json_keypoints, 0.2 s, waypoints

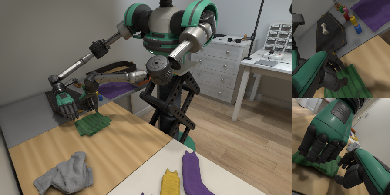R 547 -192 813, 2 29 -96, 8 95 29, 26, tips 14 27 125, 21 67 125, 4 67 125, -13 68 121, -28 70 109. L 443 -172 815, -1 13 -99, -7 99 13, 25, tips 15 -27 124, 21 -67 125, 4 -67 125, -13 -68 122, -28 -69 109. Base. Camera 772 616 1330, -59 -63 -50, -71 70 -5
{"right": {"points": [544.5, -226.1, 928.0, 545.3, -213.4, 806.5, 549.0, -169.9, 819.6], "thumb": [14.4, 26.6, 124.6], "index": [21.1, 67.2, 125.5], "middle": [3.8, 67.0, 125.1], "ring": [-12.7, 67.9, 121.4], "little": [-27.7, 69.8, 108.9]}, "left": {"points": [443.2, -187.7, 934.2, 440.9, -149.3, 818.3, 444.2, -194.2, 812.3], "thumb": [14.9, -26.8, 123.9], "index": [21.0, -67.3, 125.1], "middle": [3.6, -67.2, 125.5], "ring": [-12.5, -67.5, 121.6], "little": [-27.9, -69.2, 109.3]}, "base": [0.0, 0.0, 0.000]}

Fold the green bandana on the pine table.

{"right": {"points": [543.2, -229.2, 948.6, 545.0, -217.6, 827.0, 552.3, -174.4, 839.8], "thumb": [14.7, 27.1, 124.6], "index": [21.1, 67.3, 125.5], "middle": [3.8, 66.9, 125.1], "ring": [-12.6, 68.0, 121.4], "little": [-27.6, 69.2, 108.9]}, "left": {"points": [435.5, -162.1, 956.9, 430.9, -132.1, 838.6, 439.0, -176.9, 835.7], "thumb": [15.2, -27.3, 124.0], "index": [21.0, -67.4, 125.1], "middle": [3.6, -67.2, 125.4], "ring": [-12.5, -67.6, 121.6], "little": [-27.8, -68.6, 109.3]}, "base": [0.0, -0.1, 0.000]}
